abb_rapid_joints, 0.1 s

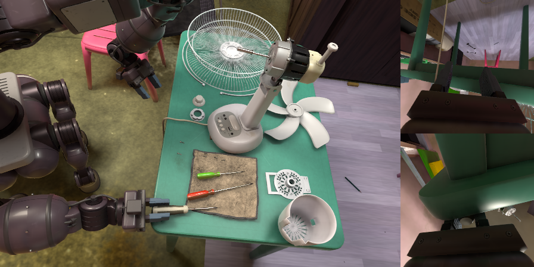R joints 90 -7 -71 51 -79 -12 -51, 621 423 755, 36 93 -5, -93 36 0, 25. L joints -4 101 -78 129 -60 -81 -13, 179 545 690, 61 35 -71, -49 87 1, 56. Torso joints 91. Camera 788 368 1447, -42 30 -86, 43 90 10
T_ROB_R: MoveAbsJ [89.7,-7.2,-71.5,51.3,-79.2,-12.2,-50.9], vmax, fine, tool0;
T_ROB_R: g_MoveTo 24.9;
T_ROB_L: MoveAbsJ [-3.7,100.9,-77.9,128.8,-59.9,-81.4,-12.7], vmax, fine, tool0;
T_ROB_L: g_MoveTo 56.1;
Set_torso [90.9];

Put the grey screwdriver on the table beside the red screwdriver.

T_ROB_R: MoveAbsJ [89.8,-7.2,-71.4,51.2,-76.9,-11.5,-53.3], vmax, fine, tool0;
T_ROB_R: g_MoveTo 39.9;
T_ROB_L: MoveAbsJ [-3.7,101.0,-77.9,128.8,-59.9,-81.4,-12.6], vmax, fine, tool0;
